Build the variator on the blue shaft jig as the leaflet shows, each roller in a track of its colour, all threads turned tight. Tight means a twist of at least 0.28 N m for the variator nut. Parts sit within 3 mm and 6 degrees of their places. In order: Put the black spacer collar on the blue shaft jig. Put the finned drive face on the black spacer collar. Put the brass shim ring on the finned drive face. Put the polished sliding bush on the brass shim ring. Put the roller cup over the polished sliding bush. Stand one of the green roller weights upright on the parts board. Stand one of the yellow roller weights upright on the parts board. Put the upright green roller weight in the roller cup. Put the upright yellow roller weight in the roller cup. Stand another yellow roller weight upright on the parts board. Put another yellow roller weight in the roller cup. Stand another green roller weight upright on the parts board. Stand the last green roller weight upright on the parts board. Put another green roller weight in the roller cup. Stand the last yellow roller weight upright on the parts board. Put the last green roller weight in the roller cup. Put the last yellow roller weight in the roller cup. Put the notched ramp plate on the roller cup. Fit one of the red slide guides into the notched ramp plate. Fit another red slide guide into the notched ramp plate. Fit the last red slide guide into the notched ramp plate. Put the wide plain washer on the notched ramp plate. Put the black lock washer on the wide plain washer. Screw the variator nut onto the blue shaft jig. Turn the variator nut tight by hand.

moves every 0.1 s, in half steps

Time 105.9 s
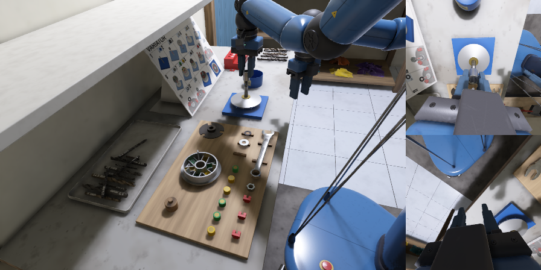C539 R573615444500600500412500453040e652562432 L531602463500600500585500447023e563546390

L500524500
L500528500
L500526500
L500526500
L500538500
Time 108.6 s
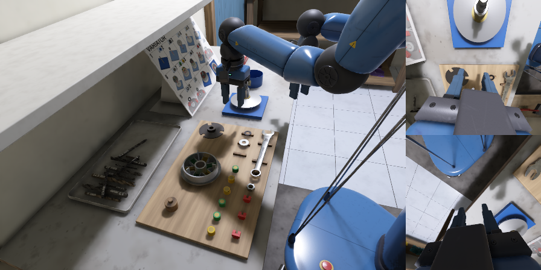C539 R573615444500600500412500453040e652562432 L515612432500600501585500447043e564556370

L455508408
L455508408
L454510410
L454510410
L454508410
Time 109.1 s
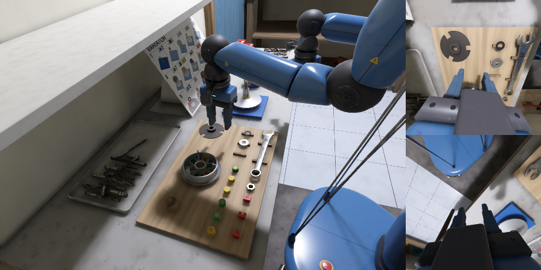C539 R573615444500600500412500453040e652562432 L502615407500600501585500447043e565559358

L454508410
L454510410
L454510410
L460508419
L468506436
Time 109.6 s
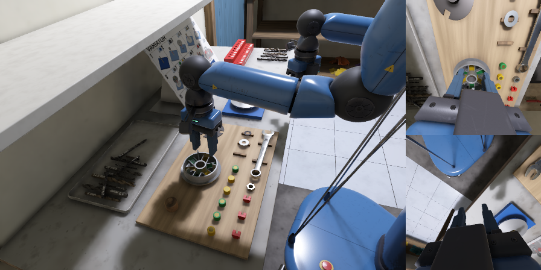C539 R573615444500600500412500453040e652562432 L491617383500600501585500447043e565560352

L477504456
L486502474
L494500487
hold
hold
hold
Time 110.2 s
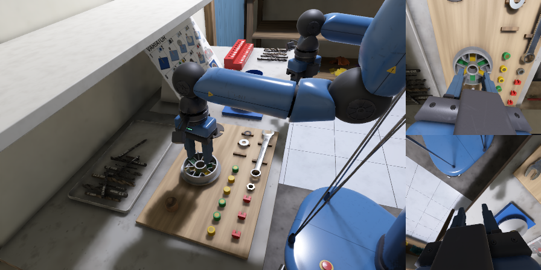C539 R573615444500600500412500453040e652562432 L488618378500600500585500447043e563560350

L497512501500502500500
L496522502
L498526503
L499526502
L500524500
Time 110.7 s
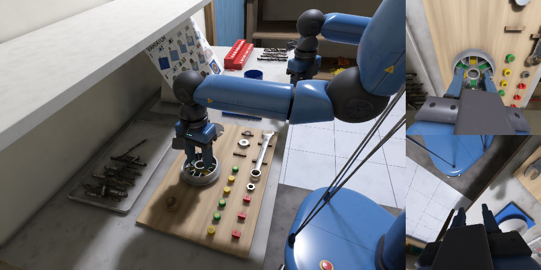C539 R573615444500600500412500453040e652562432 L488623378500600500585500447043e563559351

L500520500
L500512500
hold
hold
L500500500500500500476
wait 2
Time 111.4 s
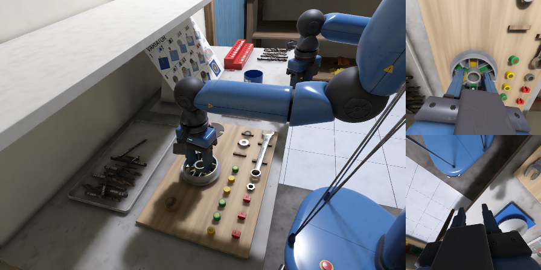C539 R573615444500600500412500453040e652562432 L488626378500600500585500447043e562559351

L500498500
hold
hold
L502496504
L509484515
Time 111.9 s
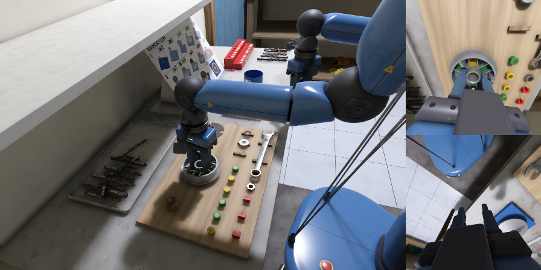C539 R573615444500600500412500453040e652562432 L488626379500600500585500447033e562559351

L518468534
L531460559500498500500
L541460580
L546462590
L546462590
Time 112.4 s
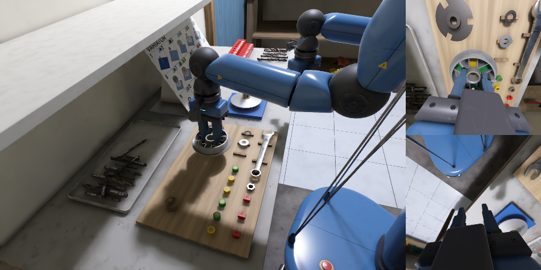C539 R573615444500600500412500453040e652562432 L498616398500600500585500447033e565560354

L546462590501498498500
L546462590
L547462589500498500500
L547462589500498500500
L544462589
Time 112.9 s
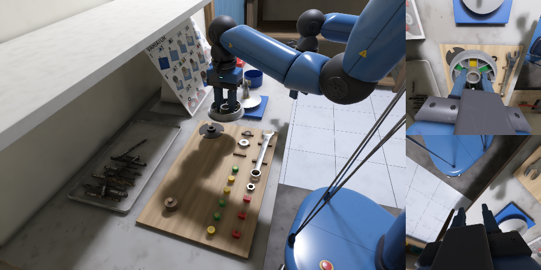C539 R573615444500600500412500453040e652562432 L510606423500600500586500449033e564558363

L544462589
L546462590501498498500
L547464589
L547462589
L547464589500498500500
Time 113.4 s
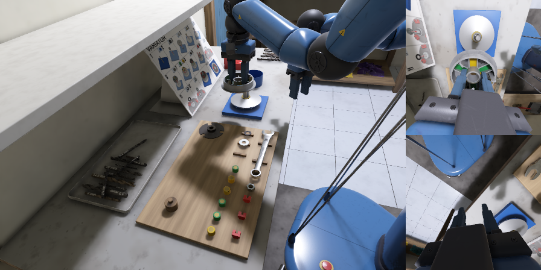C539 R573615444500600500412500453040e652562432 L522597445500600500586500450033e562552378

L545472587
L543486584
L529512555
L513532523
L502526504502498501500
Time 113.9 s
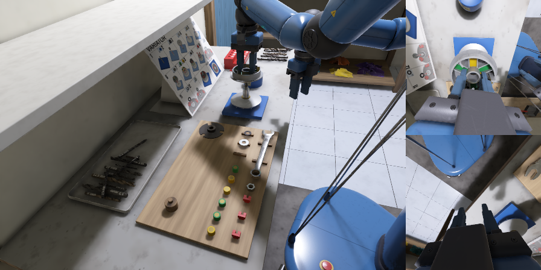C539 R573615444500600500412500453040e652562432 L531598463500600499587499451033e563546390

hold
L499500497
hold
hold
L500504500500502500500
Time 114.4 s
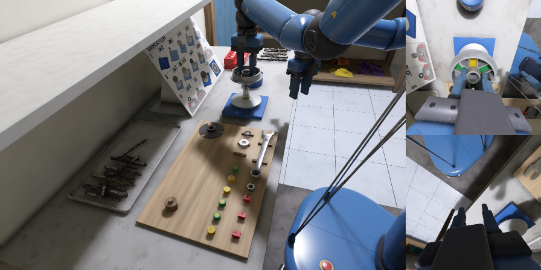C539 R573615444500600500412500453040e652562432 L531599463500600500587500451033e563546390

L500512500
L500522500
L500530500
L502532501
L502528501
